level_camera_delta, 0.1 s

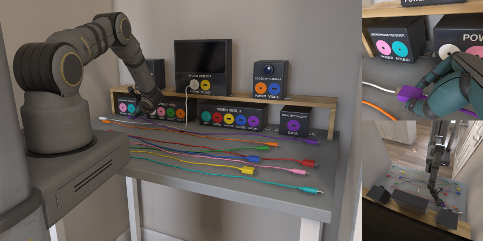R -203 326 1211, -72 62 32, 44 4 90, 8, tips 13 24 104, 13 52 105, 6 37 53. Base. Camera 363, -1 28 96, 100 3 0

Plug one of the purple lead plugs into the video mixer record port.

R499494496500500500492t501511497i502489497m500500500
